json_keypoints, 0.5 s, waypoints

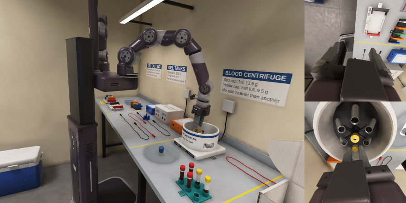R 327 -505 135, 9 16 -98, -99 10 -8, 24. L 192 433 296, 0 0 -100, 94 -34 0, 94. Base. Camera -461 -993 464, 65 73 -23, 76 -65 5
{"right": {"points": [315.7, -524.0, 253.3, 348.7, -507.0, 137.1, 304.7, -502.6, 133.7]}, "left": {"points": [192.9, 433.2, 416.1, 246.1, 413.4, 295.9, 138.8, 451.9, 296.2]}, "base": [0.0, 0.0, 0.000]}

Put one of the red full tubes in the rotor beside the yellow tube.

{"right": {"points": [234.5, -565.7, 282.3, 276.7, -553.1, 167.5, 224.8, -562.7, 159.8]}, "left": {"points": [192.4, 433.5, 416.0, 245.6, 413.5, 296.0, 138.3, 452.0, 296.1]}, "base": [-0.2, -0.1, 0.000]}
